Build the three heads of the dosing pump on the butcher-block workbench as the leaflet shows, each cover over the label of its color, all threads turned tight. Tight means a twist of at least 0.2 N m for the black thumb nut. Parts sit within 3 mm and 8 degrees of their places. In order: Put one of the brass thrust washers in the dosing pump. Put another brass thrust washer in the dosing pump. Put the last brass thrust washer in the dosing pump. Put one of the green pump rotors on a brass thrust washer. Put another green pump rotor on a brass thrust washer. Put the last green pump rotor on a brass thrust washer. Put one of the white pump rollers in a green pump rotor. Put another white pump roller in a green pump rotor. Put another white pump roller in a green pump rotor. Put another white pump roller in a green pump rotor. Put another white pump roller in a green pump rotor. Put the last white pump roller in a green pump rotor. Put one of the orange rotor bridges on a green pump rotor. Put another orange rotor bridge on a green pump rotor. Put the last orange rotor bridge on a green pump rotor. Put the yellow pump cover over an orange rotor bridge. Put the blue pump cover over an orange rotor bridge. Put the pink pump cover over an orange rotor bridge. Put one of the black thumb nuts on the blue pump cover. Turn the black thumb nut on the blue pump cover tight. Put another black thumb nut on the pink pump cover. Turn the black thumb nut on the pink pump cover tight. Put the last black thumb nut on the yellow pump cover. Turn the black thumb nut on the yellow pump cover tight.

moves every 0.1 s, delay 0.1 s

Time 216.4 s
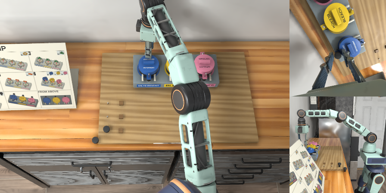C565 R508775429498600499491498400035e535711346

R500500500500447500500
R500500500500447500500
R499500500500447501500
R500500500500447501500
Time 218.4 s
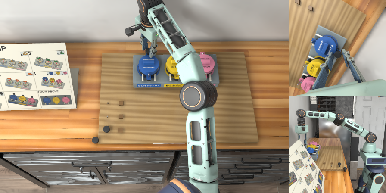C565 R508775429498600498427500569035e543717350

R500500500500451500500
R500500500500469500500
hold
hold
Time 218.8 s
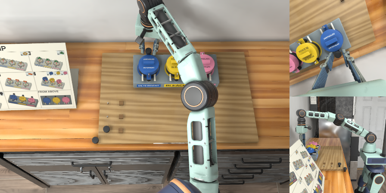C565 R508775429498600498402499518035e544718350

R500500500500500500500
hold
hold
R500500500500500500481
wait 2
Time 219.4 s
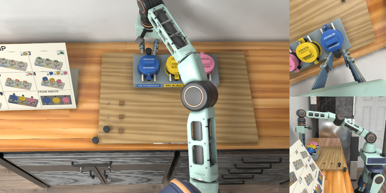C565 R508775429498600498402499518034e544718350

R500500500500504500500
R500500500500523500500
R501500500500543500500
R501500500500551500500e499500500
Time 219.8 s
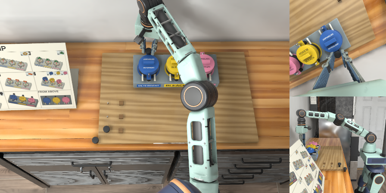C565 R508775429498600498405499532025e543718350

R501500500500553500500
R501500500500553500500
R501500500500553500500
R501500500500554500500
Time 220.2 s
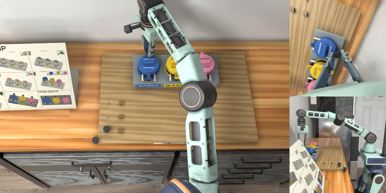C565 R508775429498600498456501590025e542717350

R502500499500554499500
R502500499500553499500
R502500499499552499500e499500499
R502500499499552499500
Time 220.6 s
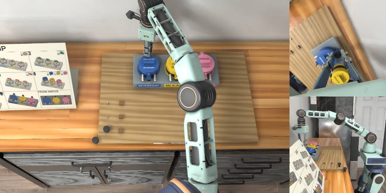C565 R508775429497600498536503593025e541715349

R502500499499554500500
R502500498500554499500
R502500498499554499500
R502500498499553500500
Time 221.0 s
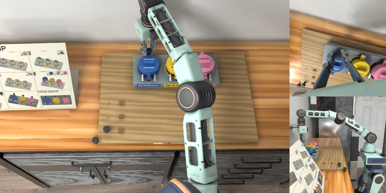C565 R508775429497600498592503539025e540714348

R502500498499553499500
R502500498499554499500
R502500498499553499500
R502500498499553499500e498499499
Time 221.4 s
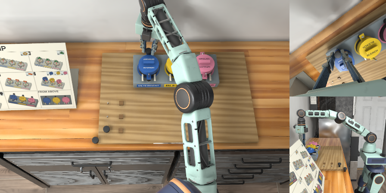C565 R508775429497600498592502460025e538713347

R502500498499553499500
R502500498499554499500
R502500498499554499500
R502500498499553499500
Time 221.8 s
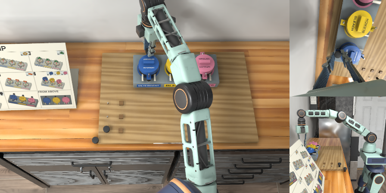C565 R508775429497600499534500406025e537711346

R502500499499553499500
R502500499498553499500
R503500499498553499500
R503500499499553499500e497502501
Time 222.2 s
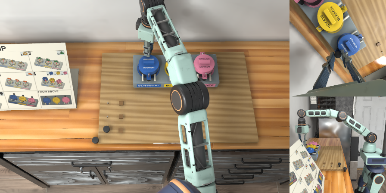C565 R507775429497600499456498410025e534710345

R503500499499550499500
R503500499499531500500
R503500499500511499500
hold
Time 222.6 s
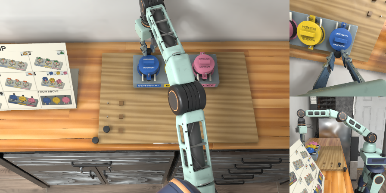C565 R507775429497600498410497456025e533711345

hold
R503500499499499500510
hold
hold
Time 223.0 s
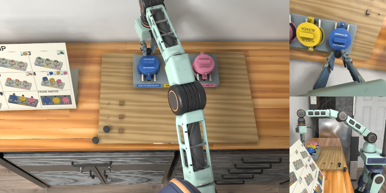C565 R508775429497600498409497458029e533711345

R500500500500499499500
R498500501501494499500
R497499502501485500500
R497499501501469500500
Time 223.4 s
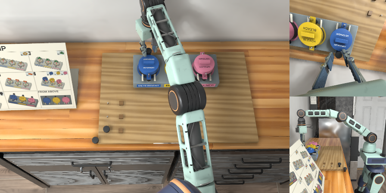C565 R508775429498600498411498455035e533711345

R499500500500456500500
R500500500500449500500
R500500501500448500500
R499500500500448500500
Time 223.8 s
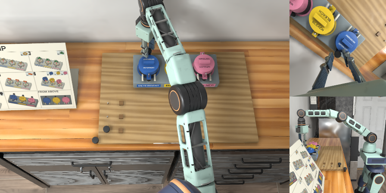C565 R507775429498600499452498412035e534711345

R500500500500449500500
R500500500500448500500
R500500500500448500500
R499500500500449500500e507503503
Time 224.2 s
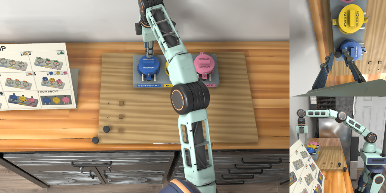C565 R507775429498600499529500404035e535712346

R499500500500448500500
R501500500500448500500
R500501500500448500500
R500500500500448500500
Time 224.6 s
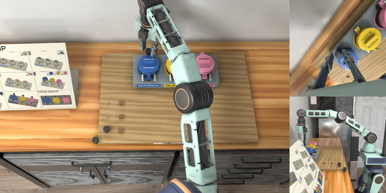C565 R507775429497600499588502453035e538712347

R499500500500449500500
R499500500500449499500
R500500500500448499500
R500500500500448500500
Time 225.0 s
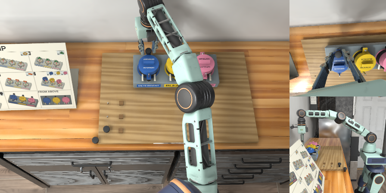C565 R507775429497600499595503530035e539713348

R500500500499449500500e504507503
R500500500500449499500
R499500501500449500500
R499500500500449500500
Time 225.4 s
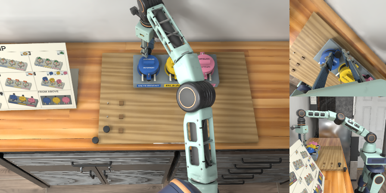C565 R507775429498600499545502589035e540715349

R500501500500448499500
R500500500500447499500
R500499500500448500500
R500500500500449500500e506505504
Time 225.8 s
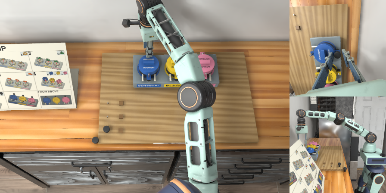C565 R507775429498600499469501595035e541716349

R500500500500449499500
R499500500500448499500
R499500500500452500500
R500500500500471500500
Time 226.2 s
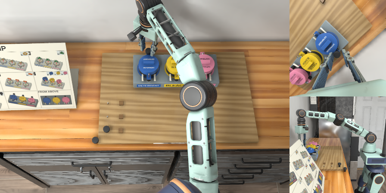C565 R507775429499600499410499544035e543718350

R501500500500490500500
hold
hold
R500500500500501500481
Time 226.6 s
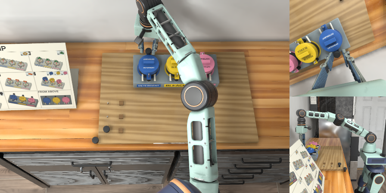C565 R507775429498600499402498519035e544718350

hold
hold
R497500501500504500500
R497500501500522500500
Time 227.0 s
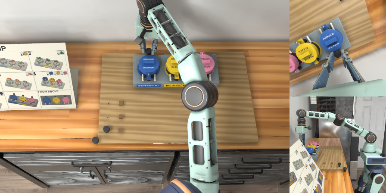C565 R508775429498600499402499520026e544718350

R497500501500542501500
R497500501501551501500
R497500501501554501500
R497500501501553501500
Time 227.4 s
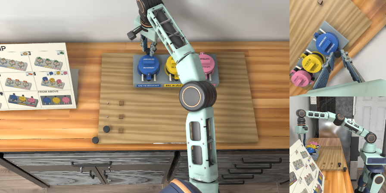C565 R508775429499600498426500567025e542717350

R497500501501554501500
R497500501501554501500e500498499
R497500501501554501500
R497500501501554501500
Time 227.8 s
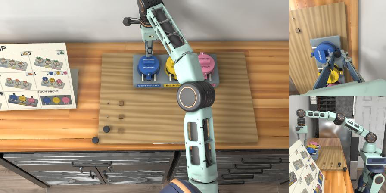C565 R508775429499600498496502600025e540717350

R498500501501553500500
R498500501501553500500
R498500501502553500500
R498500501502554500500
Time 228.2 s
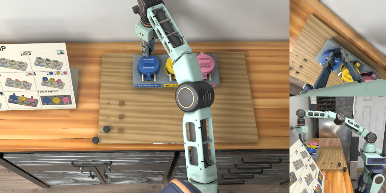C565 R508775429498600497569503572025e539716349

R498500501501554500500e499497498
R498500501501554500500
R498500501501553500500
R499500501500554500500
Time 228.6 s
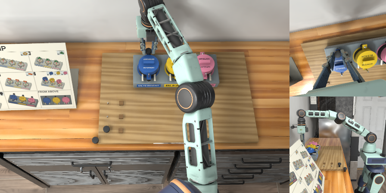C565 R508775429497600498600503499025e539714347

R499500501500554500500
R499500501500553500500
R499500501500553500500
R499500501500553500500
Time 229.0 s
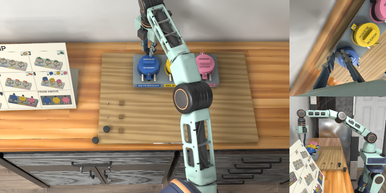C565 R507775429497600499568501427025e537712346

R500500501500553499500e497500498
R500500501500554499500
R500500500500553500500
R500499500500553500500
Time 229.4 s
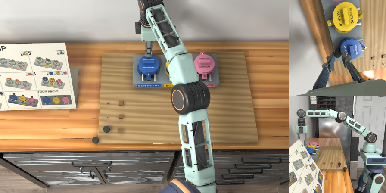C565 R507775429498600499494499400025e535712346

R500499500500552500500
R500499500500552500500
R501499500500550500500
R501499500500530500500
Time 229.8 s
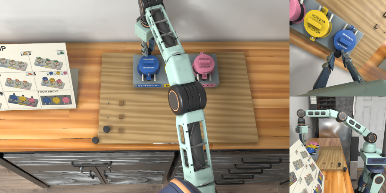C565 R507775429498600499424498436025e532711345

R501499500500510500500
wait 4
R502498500
hold
hold
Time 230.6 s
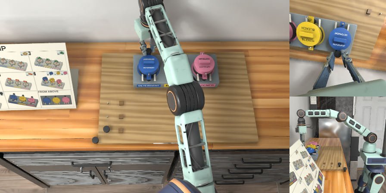C565 R507775429498600499409498458025e532711345

R502498500500501500510
R502498500500497500500
R501499499500477500500
R499501499500457500500
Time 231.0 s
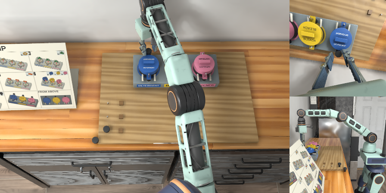C565 R508774429498600499412498452035e532711345

R499501500500449500500
R500500500500447500500
R500501500500447500500
R499500500500447500500
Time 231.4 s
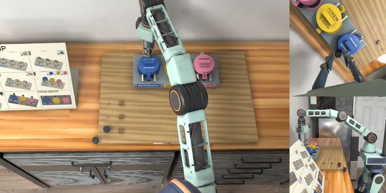C565 R508775429498600499471499404035e534710345

R499500500500448500500
R500500500500448500500
R500500500500448500500e507504504
R499500500500448500500
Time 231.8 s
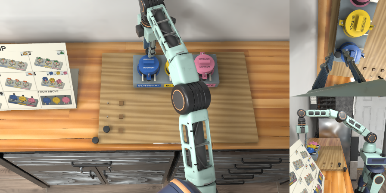C565 R508775429498600499549501413035e535711345

R500500500500447500500
R500500500500446499500
R500500500500448499500
R499500500499447500500
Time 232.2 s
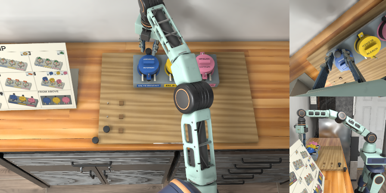C565 R508775429498600499597502475035e538712347

R500500500500447500500
R500501500500448500500
R500500500500448500500
R499500500500447500500
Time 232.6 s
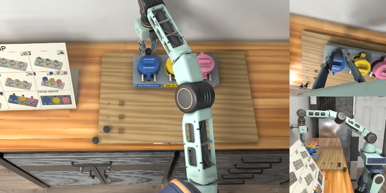C565 R508775429497600499585503552035e539713347

R500500500500447499500e505505503
R500500500500447499500
R499500500500448500500
R499500500500448500500
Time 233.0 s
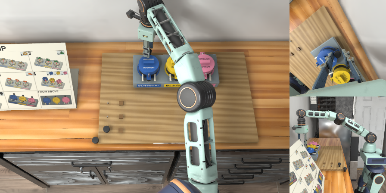C565 R508775429498600499521502598035e541715349

R500500500500448499500
R500500500500447499500
R500500500500447500500
R500500500500446500500
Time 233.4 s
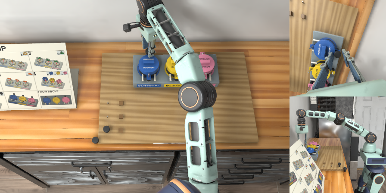C565 R508775429498600499444500583035e542716349

R499500500500447500500
R499500501500451499500e503505503
R500500501500469499500
R501500500500489500500
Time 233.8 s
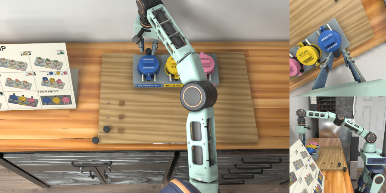C565 R507775429498600499403499524035e543717350

hold
hold
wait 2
R499501500
hold
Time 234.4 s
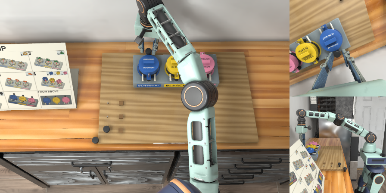C565 R508775429498600499402498520035e544718350

hold
hold
R500500500500500500481
hold
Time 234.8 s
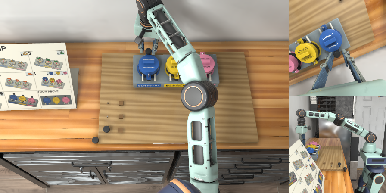C565 R507775429498600499402498520035e543718350

hold
R497500501500504500500
R497500501500522500500
R497500501500542501500
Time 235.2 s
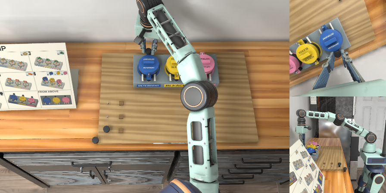C565 R508775429499600499404499527025e543718350

R497500501500552501500
R497500500501554501500
R497500500501553501500
R497500501501553501500
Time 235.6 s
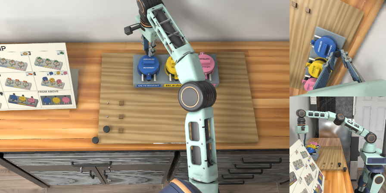C565 R508775429499600498449501586025e541717350

R497500501501553501500e499498499
R497500501501553501500
R498500501501554501500
R498500501501553501500
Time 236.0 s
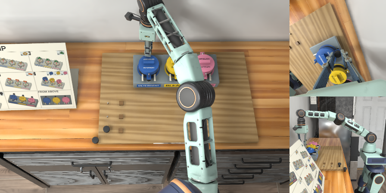C565 R508775429498600498527503596025e540716349

R498500501501553500500
R498500501501553500500
R498500501501554500500
R498500501501554500500e499496498
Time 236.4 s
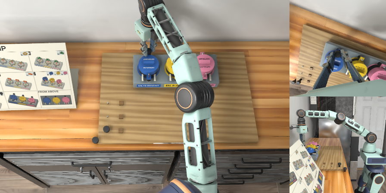C565 R508775429497600498588503548025e539715348

R498500501501554500500
R499500501501553499500
R499500501501553499500
R499500501501553499500
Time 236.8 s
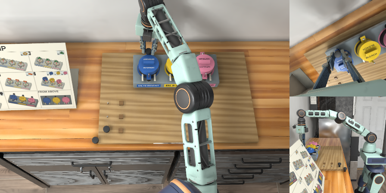C565 R508775429497600499595502470025e538713347

R499500501500554500500
R500500501500554500500
R500500501500553500500e497500499
R500500501500552500500
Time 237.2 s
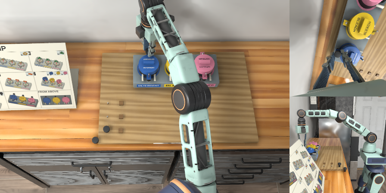C565 R507775429497600499543500410025e536711346

R500500501500553500500
R500500500500554499500
R500500500500553500500
R501500500500552500500
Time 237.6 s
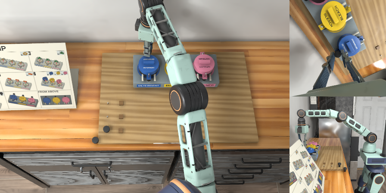C565 R507775429498600499465499406025e534711345

R501500500500553500500
R501500500500549500500
R501499500500530500500
R501499500500511500500
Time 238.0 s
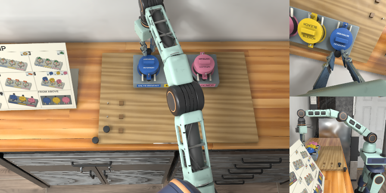C565 R507775429498600499411498454025e531710344

hold
hold
R501499500500500500510
R501499500500497500500
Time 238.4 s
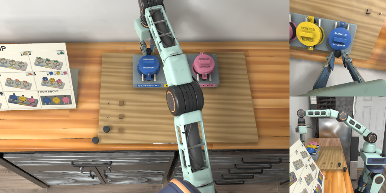C565 R507775429498600499409498458025e531710344

R500500500499479500500e505503502
R499501500499460500500
R500501500500452500500
R499500499500450500500
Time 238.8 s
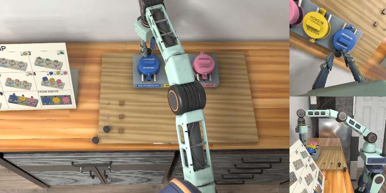C565 R507775429498600499433498425035e532711345

R499499500500451500500
R500501501500451500500
R500501500500450500500
R500500499500450500500
